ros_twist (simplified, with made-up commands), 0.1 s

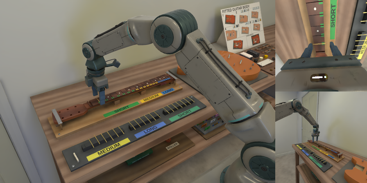R 663 191 67, 1 0 -100, -100 0 -1, 60. Base. Camera -46 468 650, 67 -45 -59, -54 -84 3

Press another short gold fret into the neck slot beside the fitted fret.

twist: {linear: {x: -0.173, y: 0.106, z: 0.032}, angular: {x: 0.00, y: 0.00, z: 0.00}}
gripper: {position: 0.060}
cmd_vel: {linear: {x: 0.000, y: 0.000}, angular: {z: 0.00}}
